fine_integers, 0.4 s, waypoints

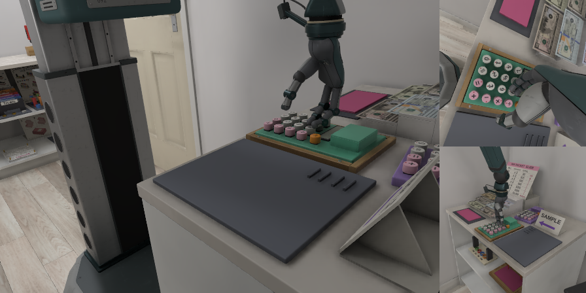R 540 149 845, -23 -55 -80, 32 74 -60, 55, tips 15 12 125, 21 82 125, 4 82 125. Camera 880 -347 1041, -70 59 -40, 67 74 -7
54023,14863,84506,-5867,-28147,9325,5541,1533,1157,12454,2089,8214,12504,406,8181,12506

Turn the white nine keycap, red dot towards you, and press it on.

53817,14736,84012,-5661,-28095,9429,5687,1530,1169,12454,2141,8594,12528,406,8248,12515
